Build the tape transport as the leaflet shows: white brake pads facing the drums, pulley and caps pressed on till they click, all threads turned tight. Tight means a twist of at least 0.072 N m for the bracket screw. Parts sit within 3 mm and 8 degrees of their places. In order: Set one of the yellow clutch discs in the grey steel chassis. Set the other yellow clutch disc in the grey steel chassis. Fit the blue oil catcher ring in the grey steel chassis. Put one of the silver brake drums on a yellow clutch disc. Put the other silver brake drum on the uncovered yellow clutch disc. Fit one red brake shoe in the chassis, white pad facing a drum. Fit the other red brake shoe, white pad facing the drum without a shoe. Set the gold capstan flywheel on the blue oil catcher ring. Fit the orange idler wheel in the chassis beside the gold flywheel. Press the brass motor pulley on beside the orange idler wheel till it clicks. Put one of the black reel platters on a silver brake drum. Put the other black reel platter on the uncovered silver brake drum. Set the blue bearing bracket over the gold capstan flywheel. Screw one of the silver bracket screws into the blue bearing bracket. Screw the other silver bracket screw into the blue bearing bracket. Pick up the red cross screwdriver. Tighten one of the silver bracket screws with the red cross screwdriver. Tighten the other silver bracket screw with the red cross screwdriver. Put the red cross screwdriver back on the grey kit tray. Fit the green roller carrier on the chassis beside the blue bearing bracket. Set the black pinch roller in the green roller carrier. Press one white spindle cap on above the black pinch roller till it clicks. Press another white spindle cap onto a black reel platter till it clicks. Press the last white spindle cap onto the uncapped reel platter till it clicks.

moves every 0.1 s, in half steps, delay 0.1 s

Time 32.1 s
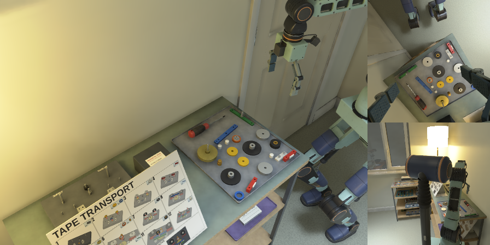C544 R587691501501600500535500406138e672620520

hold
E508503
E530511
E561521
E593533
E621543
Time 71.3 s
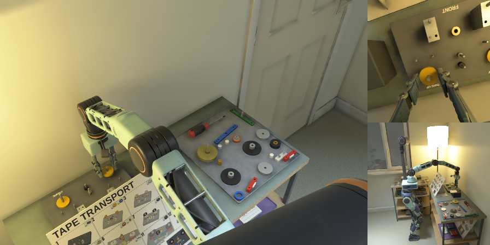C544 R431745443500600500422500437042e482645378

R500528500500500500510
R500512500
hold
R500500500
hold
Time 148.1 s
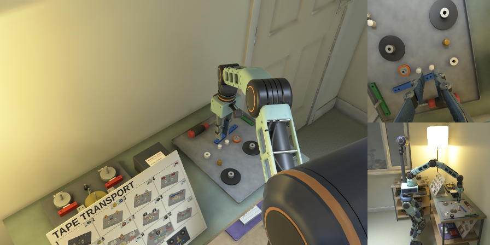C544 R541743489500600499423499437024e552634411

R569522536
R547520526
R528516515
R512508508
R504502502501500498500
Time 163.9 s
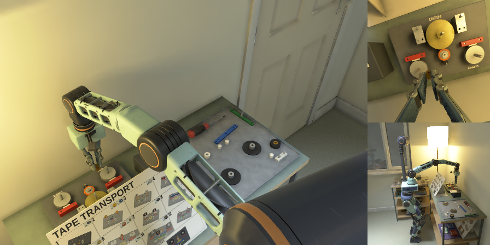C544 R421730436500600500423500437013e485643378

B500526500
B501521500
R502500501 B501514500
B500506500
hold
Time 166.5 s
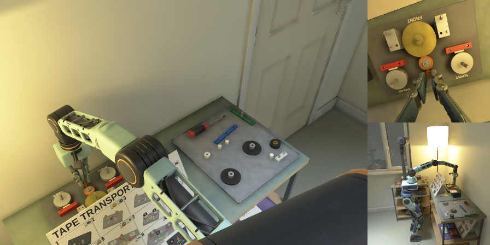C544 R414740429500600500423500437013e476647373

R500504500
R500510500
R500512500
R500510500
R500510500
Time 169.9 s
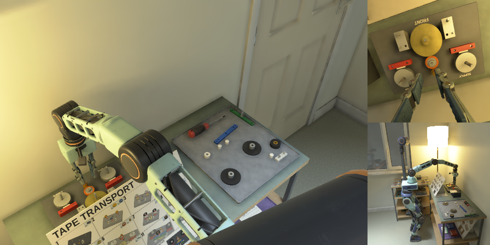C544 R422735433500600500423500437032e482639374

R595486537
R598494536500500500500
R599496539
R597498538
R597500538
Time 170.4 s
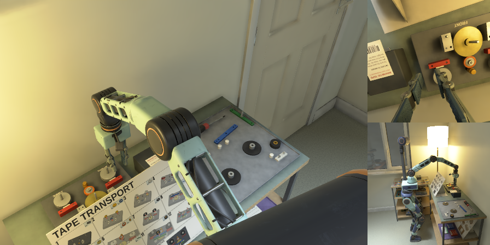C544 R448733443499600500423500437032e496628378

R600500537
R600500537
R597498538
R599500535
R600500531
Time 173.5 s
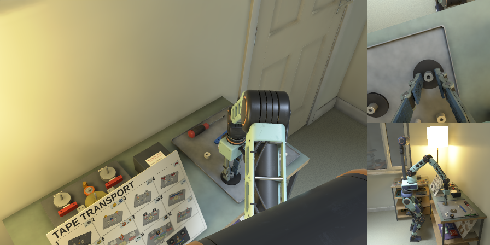C544 R542755448501600500423500437032e542622386

R500500500
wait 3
R500500500500500500494
hold
hold
R500486500
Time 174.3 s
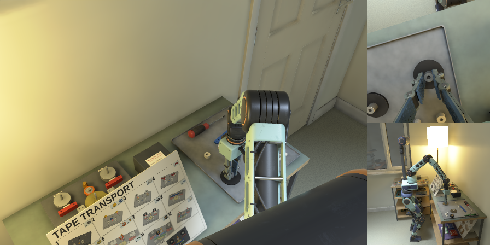C544 R542755448501600500423500437020e542622386

R496472500
R471458506
R443450513
R423444519500500500500
R414446520
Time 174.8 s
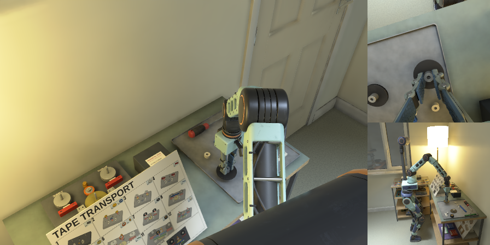C544 R534745449501600500422500437020e536617382

R408448522
R406452523
R405460524
R403468524
R398480521
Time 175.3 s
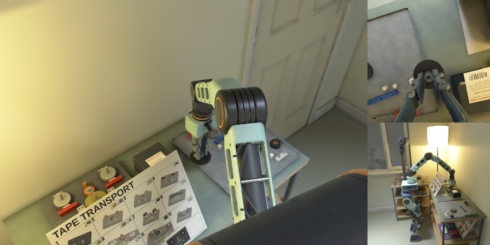C544 R509732455501600500422500437020e524618382

R396492516
R398500501
R398500486
R399498471
R400498463501500503500
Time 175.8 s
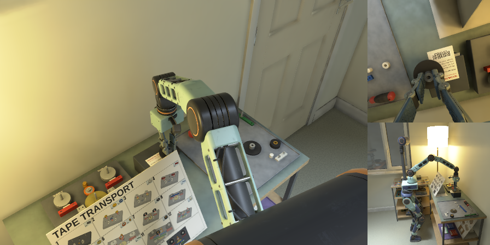C544 R480730455501600500422501437020e510623381

R403500457
R404500455
R404500455
R406500455
R405498454
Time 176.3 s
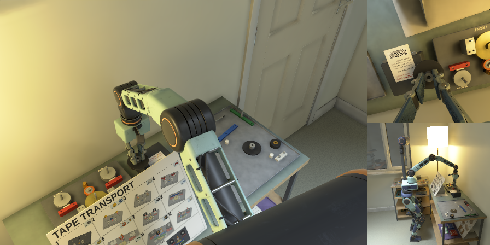C544 R454730443500600500422500437020e497625376

R403498453
R404500456
R406500456
R405498454499500502500
R405500454
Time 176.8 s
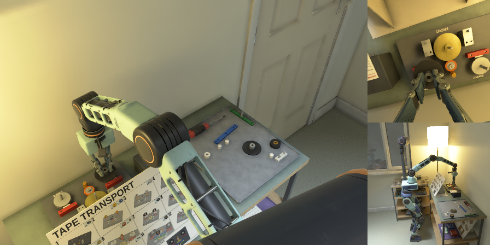C544 R428730430501600500422500437020e484631370

R403500453
R406502455
R416504459
R426506466
R447510476
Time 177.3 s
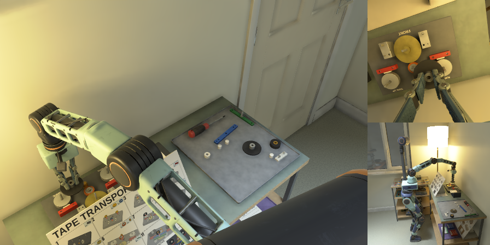C544 R403730418500600500422500437020e470646365

R469512486
R485506495
R496502498
hold
hold
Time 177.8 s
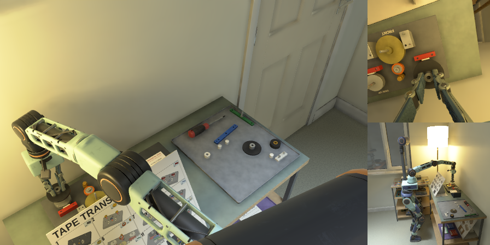C544 R397732415500600500422500437020e468650365

hold
hold
R500506500
R499514502
R499516502
R500510500
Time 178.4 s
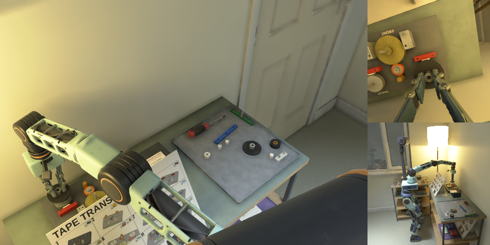C544 R397734415500600500422500437020e468651365

R500506500
hold
R500500500
hold
hold
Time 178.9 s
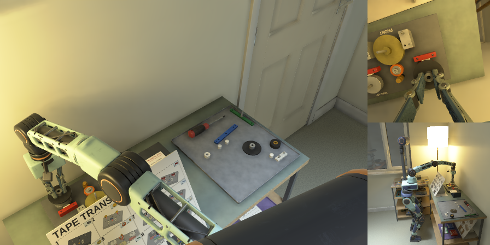C544 R397735415500600500422500437020e468651365

R500514500
R500530500
R500534500
R500526500500500500510
R500512500
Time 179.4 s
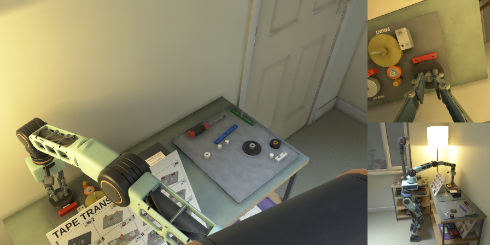C544 R397741415500600500422500437020e467654365

hold
hold
hold
hold
R500482500
R505464503500500500503
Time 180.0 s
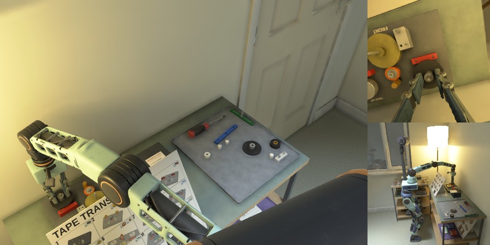C544 R397740415500600500422500437030e467653365

R534458516
R566466533
R586478542
R593490543
R595496546
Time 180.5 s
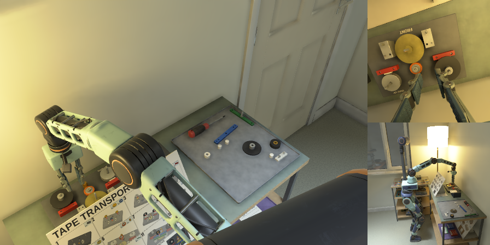C544 R414733424500600500422500437033e478637369

R595498546501500498500
R595500546
R595500546e554474525
R595500546
R595498546
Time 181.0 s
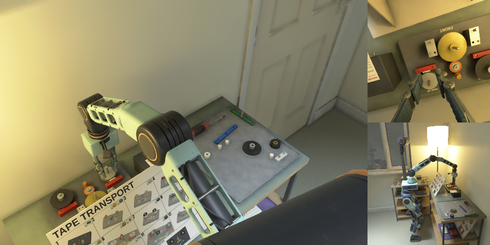C544 R441733437500600500422500437033e493628375

R594498544
R595500546
R597502547
R595500546
R596498544
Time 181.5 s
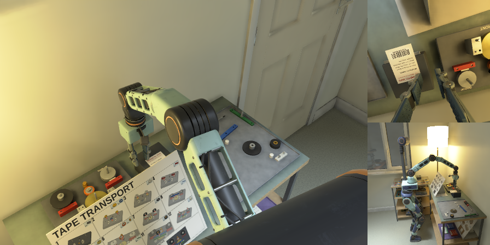C544 R467733450500600500422500437033e506625380

R595500542
R599500539
R600500537
R600502535
R600506531
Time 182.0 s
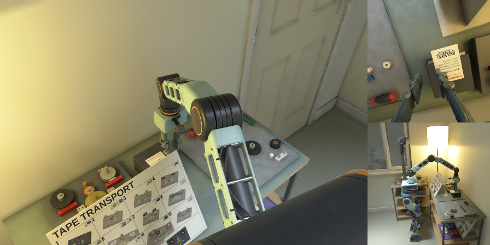C544 R493733461500600500422500437033e519625385

R601510529
R601514529
R600518531
R598520530
R601520529
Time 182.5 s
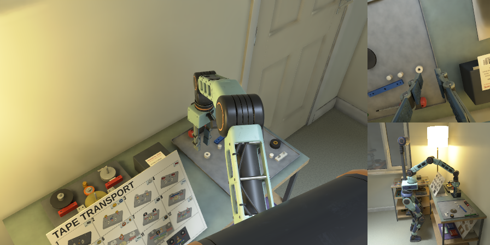C544 R521737469499600500422499437033e532629390

R601520529
R598520530501500498500
R600520531
R599522528
R599522528
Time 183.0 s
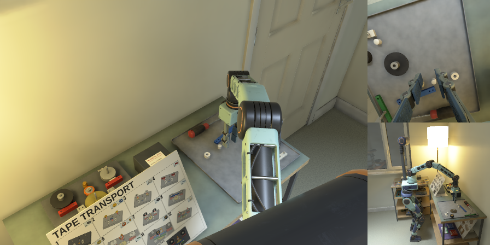C544 R548742478500600500422500437033e545640396

R589522526
R578520523
R552518517
R533516511
R515510505
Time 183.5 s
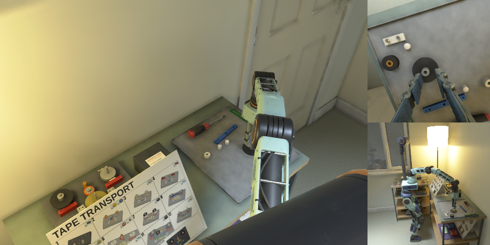C544 R566748483500600500423499437033e554654399

R505504503
hold
hold
R499508502
R499516502
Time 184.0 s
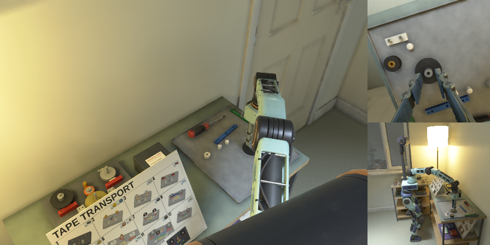C544 R567749483500600500422500437033e554655400

R500524500
R500526500
R500522500
R499514502
hold
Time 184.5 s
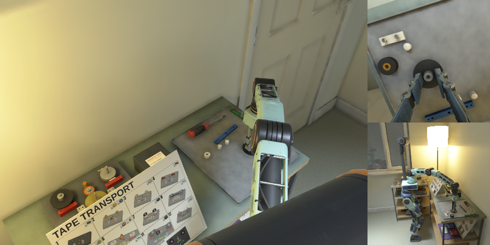C544 R567755483500600500422500437033e554659400

hold
R500500500500500500482
hold
hold
hold
hold
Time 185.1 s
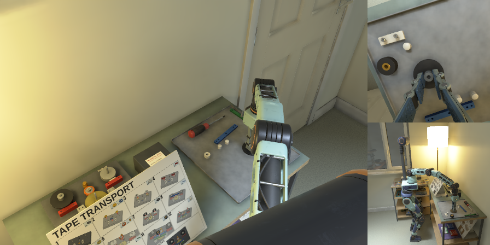C544 R567755484500600500422500437021e554659400

hold
R500500500500500500492
hold
hold
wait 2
R500486500
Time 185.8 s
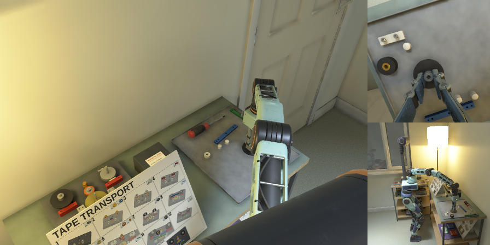C544 R567755483500600500422500437021e554659400

R493472497
R465462490
R432462480
R409464473
R401466472
